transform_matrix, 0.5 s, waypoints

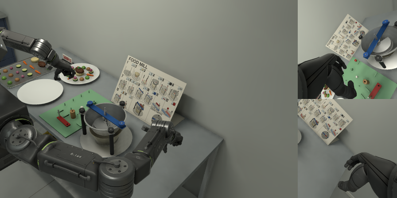R 533 -419 212, 0 0 -100, 100 9 0, 40, tips 13 13 104, 20 65 105, 5 66 105, -8 34 55, -18 33 50. L 456 170 301, -7 10 -99, -96 27 9, 23, tips 13 -14 90, 14 -62 91, 5 -36 63, -8 -34 55, -18 -32 50. Base. Camera -152 -850 1063, 62 50 -60, 66 -75 5
right matrix: -0.090 0.996 -0.001 0.533 0.996 0.090 0.004 -0.419 0.005 -0.001 -1.000 0.212; gripper: 0.040; thumb: 0.013 0.013 0.104; index: 0.020 0.065 0.105; middle: 0.005 0.066 0.105; ring: -0.008 0.034 0.055; little: -0.018 0.033 0.050
left matrix: -0.278 -0.958 -0.065 0.456 -0.957 0.271 0.102 0.170 -0.080 0.091 -0.993 0.301; gripper: 0.023; thumb: 0.013 -0.014 0.090; index: 0.014 -0.062 0.091; middle: 0.005 -0.036 0.063; ring: -0.008 -0.034 0.055; little: -0.018 -0.032 0.050
base: 0.000 0.000 0.000

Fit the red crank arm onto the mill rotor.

right matrix: -0.089 0.996 0.000 0.534 0.996 0.089 0.004 -0.418 0.004 0.000 -1.000 0.212; ring: -0.008 0.034 0.056
left matrix: -0.052 -0.999 0.000 0.438 -0.999 0.052 -0.001 0.196 0.001 0.000 -1.000 0.297; gripper: 0.022; thumb: 0.014 -0.016 0.090; index: 0.014 -0.063 0.092; middle: 0.005 -0.037 0.063; little: -0.018 -0.033 0.050
